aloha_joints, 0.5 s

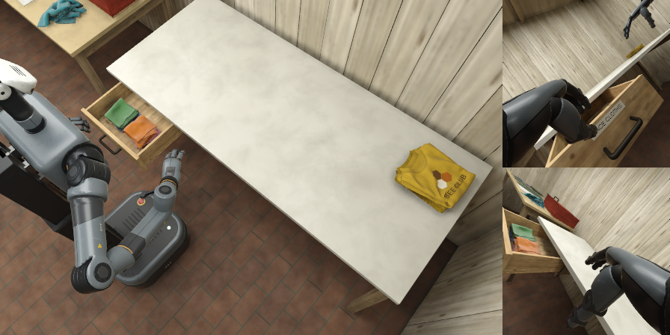R joints -67 60 7 137 -45 17 77, 297 -229 922, 32 27 -91, 69 59 42, 96, tips 17 -13 122, 29 106 123, 6 107 124, -18 107 121. L joints -19 92 -85 127 62 73 -37, 171 279 811, 59 -30 -75, -66 35 -67, 32, tips 17 -22 123, 26 -70 125, 6 -71 125, -15 -71 121. Torso joints 684. Base. Camera 57 -928 2230, 30 32 -90, 67 -75 -4
[-0.338, 1.611, -1.480, 2.210, 1.082, 1.268, -0.642, 0.33, 0.017, -0.022, 0.123, 0.026, -0.070, 0.125, 0.006, -0.071, 0.125, -0.015, -0.071, 0.121, -1.163, 1.056, 0.115, 2.383, -0.784, 0.298, 1.341, 1.00, 0.017, -0.013, 0.122, 0.029, 0.106, 0.123, 0.006, 0.107, 0.124, -0.018, 0.107, 0.121, 0.684, 0.000, 0.000, 0.000]

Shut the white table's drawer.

[-0.320, 1.466, -1.509, 2.190, 1.190, 1.305, -0.770, 0.33, 0.017, -0.022, 0.123, 0.026, -0.070, 0.125, 0.006, -0.071, 0.125, -0.015, -0.071, 0.121, -1.167, 1.056, 0.119, 2.385, -0.784, 0.299, 1.342, 1.00, 0.017, -0.012, 0.122, 0.029, 0.106, 0.123, 0.006, 0.107, 0.124, -0.018, 0.107, 0.121, 0.683, 0.000, 0.000, 0.000]
